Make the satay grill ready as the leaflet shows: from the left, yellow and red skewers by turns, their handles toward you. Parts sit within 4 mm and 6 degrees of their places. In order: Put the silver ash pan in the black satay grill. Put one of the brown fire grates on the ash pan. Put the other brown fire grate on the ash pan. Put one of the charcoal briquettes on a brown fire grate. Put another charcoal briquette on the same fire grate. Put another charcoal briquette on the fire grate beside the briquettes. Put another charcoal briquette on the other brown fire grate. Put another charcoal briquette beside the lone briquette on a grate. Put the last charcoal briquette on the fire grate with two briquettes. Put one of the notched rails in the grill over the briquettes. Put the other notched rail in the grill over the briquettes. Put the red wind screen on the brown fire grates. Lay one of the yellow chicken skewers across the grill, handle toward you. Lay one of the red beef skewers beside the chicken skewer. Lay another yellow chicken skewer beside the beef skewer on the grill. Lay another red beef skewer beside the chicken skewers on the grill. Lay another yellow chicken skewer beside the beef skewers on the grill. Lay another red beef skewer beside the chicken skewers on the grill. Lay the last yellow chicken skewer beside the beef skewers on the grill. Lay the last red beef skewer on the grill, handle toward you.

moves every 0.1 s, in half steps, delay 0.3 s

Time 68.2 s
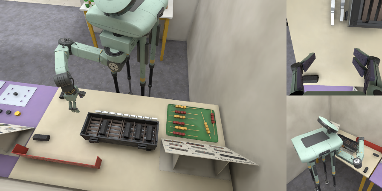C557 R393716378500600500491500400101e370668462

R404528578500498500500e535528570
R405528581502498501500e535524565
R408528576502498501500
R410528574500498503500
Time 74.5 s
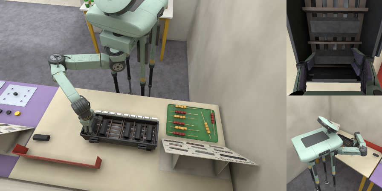C557 R423725341500600500487500401089e372663416

hold
hold
R500488500
R500468500
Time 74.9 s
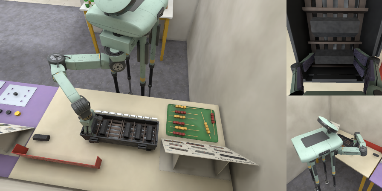C557 R423725341500600500487500401101e372663416

R491444498500506500500
R477428497500512500500
R455432493500522500500
R432456490500534500500
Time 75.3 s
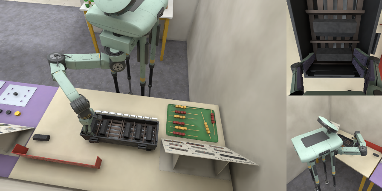C557 R422719341500600500485500401101e372660416

R414484487500544500500
R407510486501548498500
R399524483500552500500
R392532482502554501500
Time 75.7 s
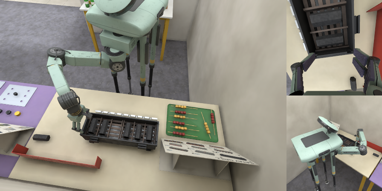C557 R412709340500600500468500405101e373656420

R388534482500556503500
R388536482499558502500
R388536482499558502500
R385536482499560502500
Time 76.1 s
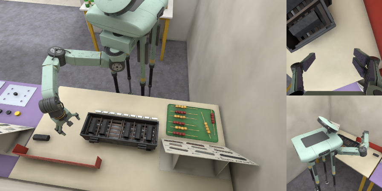C557 R387715336500600501431501428101e371658424

R388534482499558502500
R385534482499558502500
R392534482499554502500
R398532482500554503500
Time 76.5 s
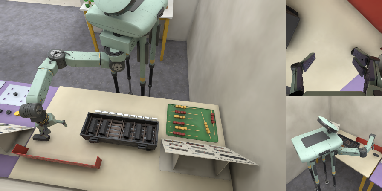C557 R363722332501600500407501463101e371662422

R414528484500544503500
R437520489499532504500
R464512495498518503500
R485504496499508502500
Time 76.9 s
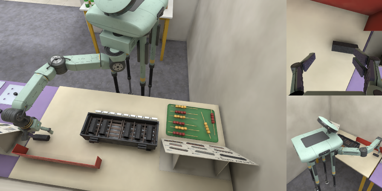C557 R342728329501600501400501500101e372667413

hold
hold
hold
hold
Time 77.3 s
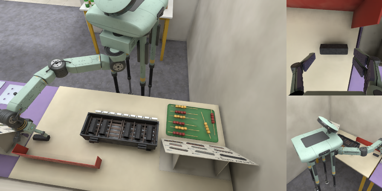C557 R337730328501600500400501509101e372668411

R501514498
R502530497499500502500
R502544497
R500548500
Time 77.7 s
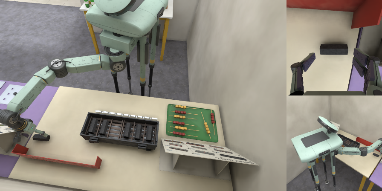C557 R337730328500600500400500509101e372668411

R500542500
R500530500
R500514500
hold
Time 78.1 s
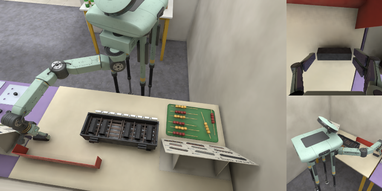C557 R338739328500600500400500509101e372672411

hold
R500500500500500500481
hold
hold
hold
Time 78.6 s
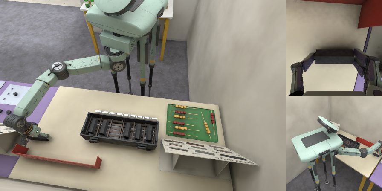C557 R338742328500600500400500509101e372674412

hold
hold
hold
R500500500500500500490
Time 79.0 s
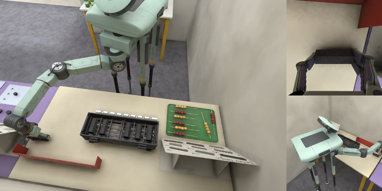C557 R338742328500600500400500509089e372674411

R500496500
R501476498500498500500
R506450499
R520424500500492500500
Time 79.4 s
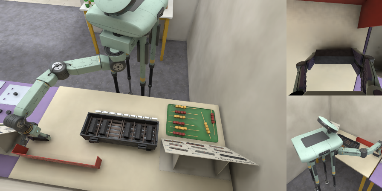C557 R338742328500600500400500509089e372674411

R539414505500486500500
R564422506500478500500
R585440508501470498500
R604458507501462498500
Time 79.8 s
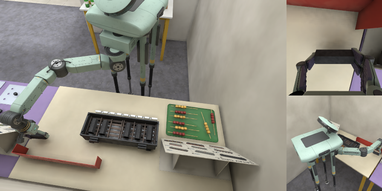C557 R342728328499600499400499503089e372666414

R618466508501456498500
R624470510501454498500
R627470509501454498500
R627472509502454497500
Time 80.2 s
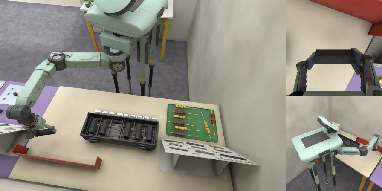C557 R362718329499600499403499477089e372659420

R631470510502452497500
R629470509501454498500
R629470509501454498500
R631470508501452498500
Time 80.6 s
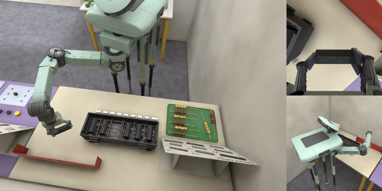C557 R385712331499600499413499450089e372656421

R629470509501452498500
R629470509501454498500
R629470509501454498500
R625480508501456498500
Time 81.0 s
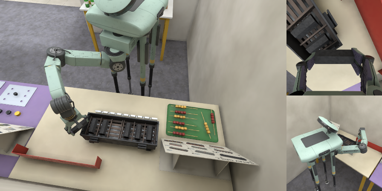C557 R412706333499600500435499424089e375652416

R622494509501456498500
R611526507501460498500
R596556506500464497500
R569586505500474497500
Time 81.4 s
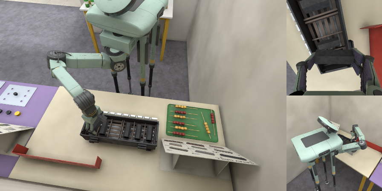C557 R439701335499600500463500407089e380648405

R540598503498486499500
R516586502498494499500
R504562501
R500532500
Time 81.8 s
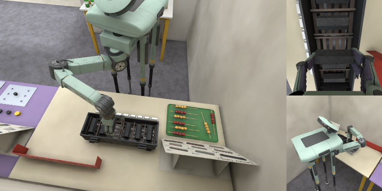C557 R457714336500600500485500401089e386652393

hold
hold
hold
R500500500500500500514
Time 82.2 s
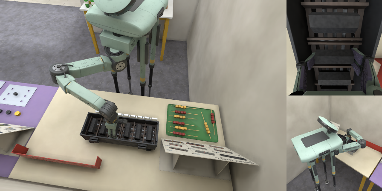C557 R458725336500600500487500401089e385658390

R500500500500500500511
hold
hold
hold
hold
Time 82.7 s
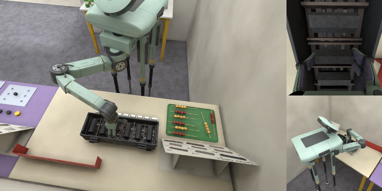C557 R458725336500600500487500401092e385658390

R500492500
R500478500
R500460500
R500446500
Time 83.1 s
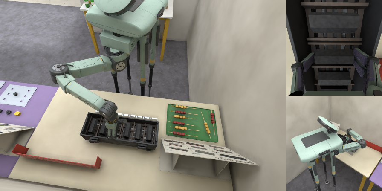C557 R458725336500600500487500401100e385658390

R498446499
R500458500
R500474500
hold
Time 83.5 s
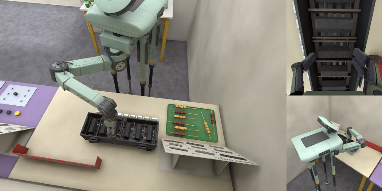C557 R458715336500600499487499401100e386654392

hold
hold
hold
R510494520502500501460
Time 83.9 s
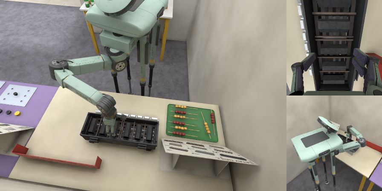C557 R458711336500600499486499401100e386652392

R520486546502500501460
R534478574500500500460
R542474593500500500460
R544482600501500498460e496488515
R540498592501500498460e494524495
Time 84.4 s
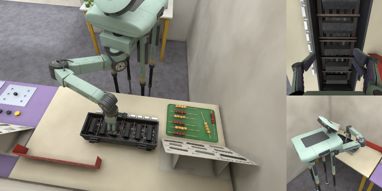C557 R461709342499600500486500401093e386649394

R534530577501500498460e495538484
R526560555503500500460e496532482
R516584535503500500464e499530482
R506592515e498536483
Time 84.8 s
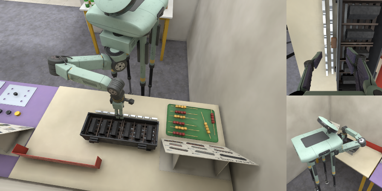C557 R470707362500600499487499401059e385651394

R502576504
R502556501
R500528500
hold
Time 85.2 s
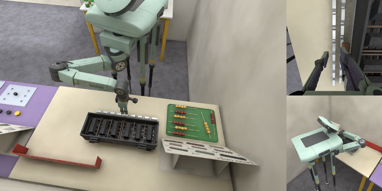C557 R472722368500600500486500401027e385656391

hold
hold
R500516500
R500534500
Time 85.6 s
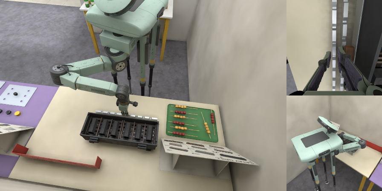C557 R472730368500600500487500401018e385659390

R499540502
R499534502
R502520501
hold
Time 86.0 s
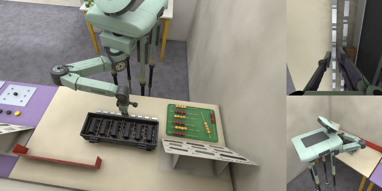C557 R472734368500600500486500401018e385662389

R500500500
hold
R500500500500502500482
R500500500
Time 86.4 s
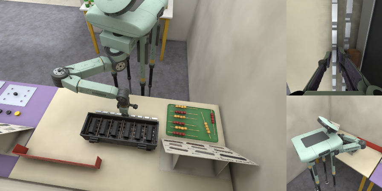C557 R472738368500600500487500401018e385663388

R500500500500500500500
hold
hold
hold
R500496500
